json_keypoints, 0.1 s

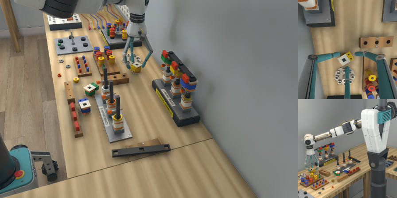R 686 -5 48, 0 0 -100, -78 63 0, 58, tips 0 -35 200, 31 18 199, -30 18 200. Base. Camera 285 -829 630, 39 65 -65, 89 -45 8
{"arm": {"points": [686.5, -5.3, 168.5, 716.6, -29.4, 48.3, 655.8, 19.3, 48.6], "thumb": [0.0, -35.3, 199.7], "index": [30.8, 17.8, 199.3], "middle": [-30.4, 17.6, 199.6]}, "base": [0.0, 0.0, 0.000]}

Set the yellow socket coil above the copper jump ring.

{"arm": {"points": [686.9, -4.4, 153.8, 717.3, -28.5, 33.7, 655.1, 18.9, 33.9], "thumb": [0.0, -35.9, 199.7], "index": [30.8, 18.0, 199.2], "middle": [-30.3, 18.0, 199.6]}}
